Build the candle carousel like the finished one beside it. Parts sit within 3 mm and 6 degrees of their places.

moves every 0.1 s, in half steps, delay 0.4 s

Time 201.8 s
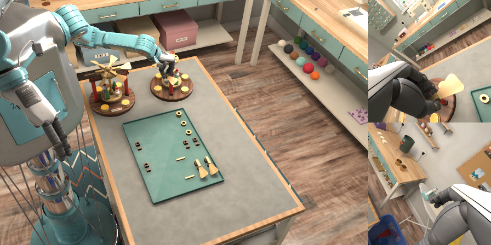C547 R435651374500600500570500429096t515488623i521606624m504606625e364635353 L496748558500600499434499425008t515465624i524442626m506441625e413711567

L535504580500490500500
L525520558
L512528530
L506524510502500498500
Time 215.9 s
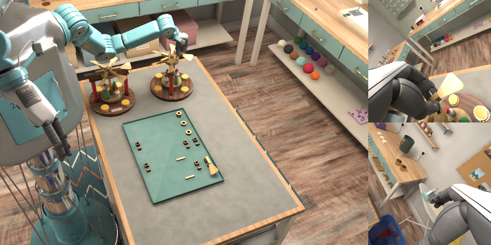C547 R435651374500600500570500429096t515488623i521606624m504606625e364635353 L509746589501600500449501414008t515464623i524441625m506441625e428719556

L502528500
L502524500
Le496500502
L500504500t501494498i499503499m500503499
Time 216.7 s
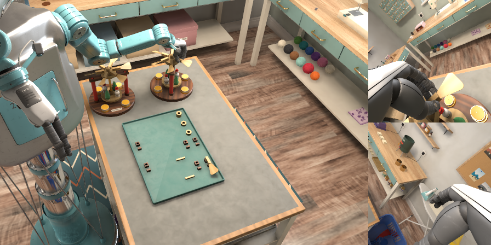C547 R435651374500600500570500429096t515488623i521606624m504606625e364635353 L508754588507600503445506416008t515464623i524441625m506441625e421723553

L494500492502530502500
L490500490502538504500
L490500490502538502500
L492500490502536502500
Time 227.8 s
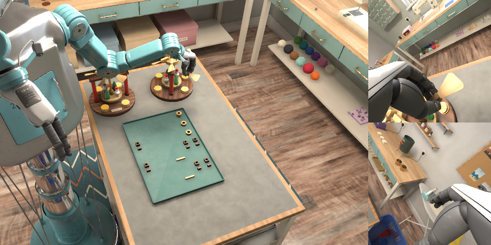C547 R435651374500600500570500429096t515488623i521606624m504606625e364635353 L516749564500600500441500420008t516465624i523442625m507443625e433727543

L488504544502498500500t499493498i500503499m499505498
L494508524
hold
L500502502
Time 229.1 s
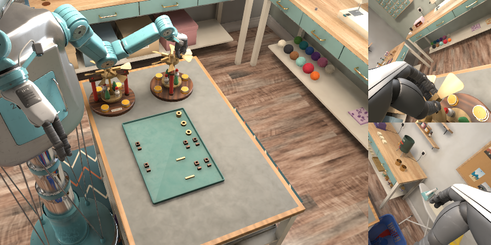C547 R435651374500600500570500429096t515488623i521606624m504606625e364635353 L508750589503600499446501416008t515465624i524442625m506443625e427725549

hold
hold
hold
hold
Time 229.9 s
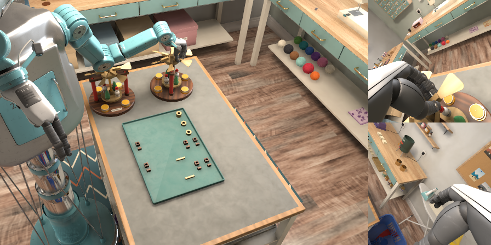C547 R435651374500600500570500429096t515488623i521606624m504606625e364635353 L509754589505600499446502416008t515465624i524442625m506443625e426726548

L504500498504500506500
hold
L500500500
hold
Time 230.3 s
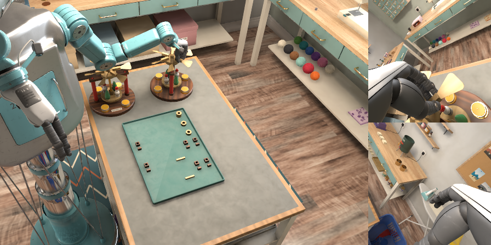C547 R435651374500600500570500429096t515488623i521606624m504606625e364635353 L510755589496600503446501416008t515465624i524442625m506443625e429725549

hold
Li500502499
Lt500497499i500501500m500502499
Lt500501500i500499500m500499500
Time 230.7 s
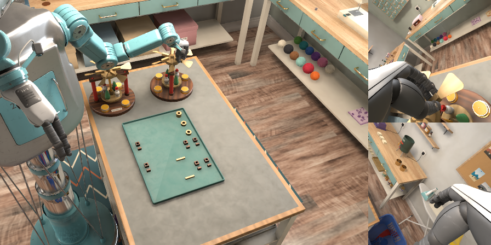C547 R435651374500600500570500429096t515488623i521606624m504606625e364635353 L510755589495600504446501416008t515465624i524442625m506443626e430725549

hold
Lt500502500i500498500m500498500
Lt500502500i500497500m500498500
Lt500503500i500497500m500497500
Lt500502500i500497500m500496500
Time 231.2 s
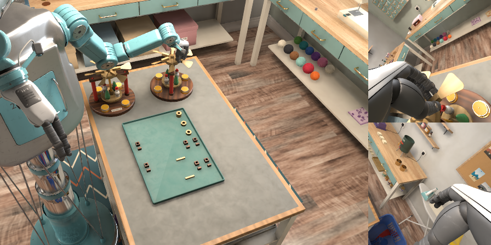C547 R435651374500600500570500429096t515488623i521606624m504606625e364635353 L510755589495600504446501416010t515467624i524441625m506441626e430725549

hold
hold
hold
hold
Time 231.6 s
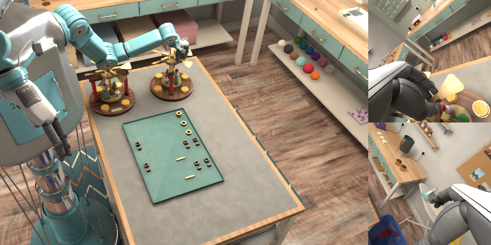C547 R435651374500600500570500429096t515488623i521606624m504606625e364635353 L510755589495600504446501416015t515469624i524438625m506439626e430725549

L500500500500496502500
L502500502500494502500
L502500502500494500500
L502500502500494500500
L500500502500494500500
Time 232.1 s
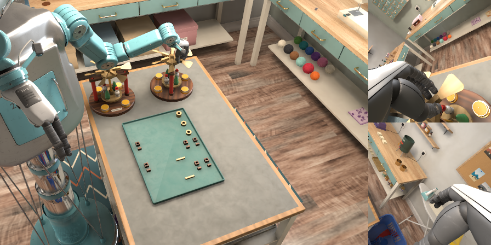C547 R435651374500600500570500429096t515488623i521606624m504606625e364635353 L510755589495600504447501415018t515470624i524437625m506436626e430725549

L502500502500494500500
hold
hold
hold
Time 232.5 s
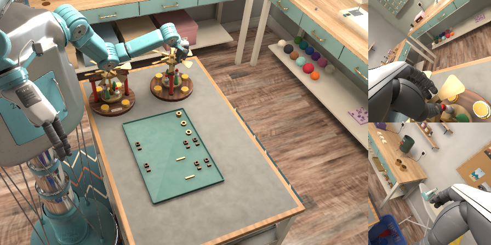C547 R435651374500600500570500429096t515488623i521606624m504606625e364635353 L510755589494600504451500413018t515470624i524437625m506436626e431724548

L498486500
L498470500
L500462500
L500462500
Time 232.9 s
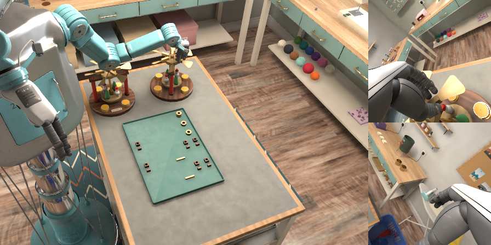C547 R435651374500600500570500429096t515488623i521606624m504606625e364635353 L510755589494600504452500412018t515470624i524437625m506436626e432724548

L498450496
L494438490t500502500i500498500m500498500e508486516
L488438478t500508500i500492500m500492500
L484446470t500511500i500489500m500489500
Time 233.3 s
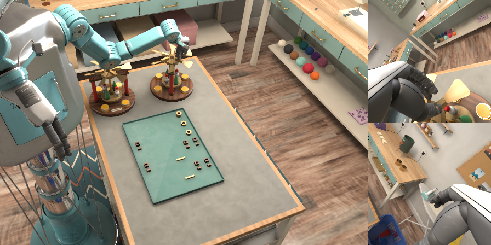C547 R435651374500600500570500429096t515488623i521606624m504606625e364635353 L510747589495600504452501412018t515470624i524437625m506436626e433723549

L486460472
L490474482
L496488492
L498496498
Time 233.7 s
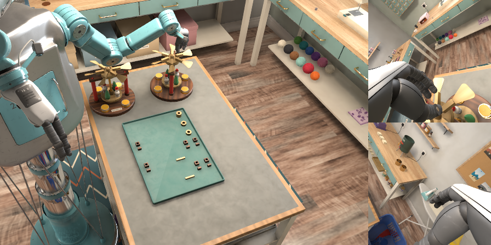C547 R435650374500600500570500429096t515488623i521606624m504606625e364635353 L508736585495600504452501412030t515476624i524430625m506430626e434721551

hold
hold
hold
hold
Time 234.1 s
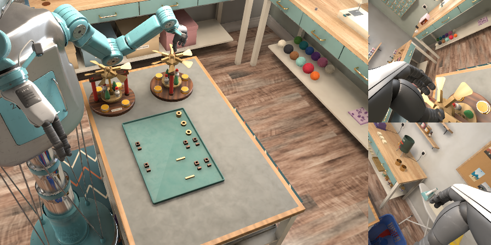C547 R435651374500600500570500429096t515488623i521606624m504606625e364635353 L506732583495600504452501412040t515481624i524426625m506425626e435721551

hold
hold
hold
hold
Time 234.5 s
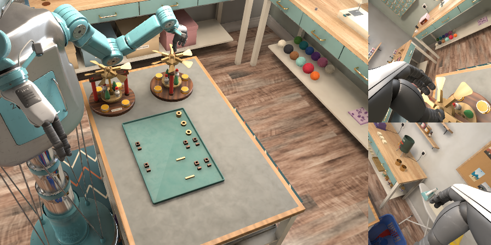C547 R435651374500600500570500429096t515488623i521606624m504606625e364635353 L506732583494600504452500412040t515481624i524426625m506425626e435721551

hold
hold
hold
hold
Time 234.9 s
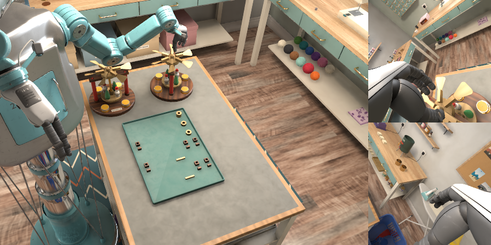C547 R435651374500600500570500429096t515488623i521606624m504606625e364635353 L506732583494600504452500412040t515481624i524426625m506425626e435721551

done
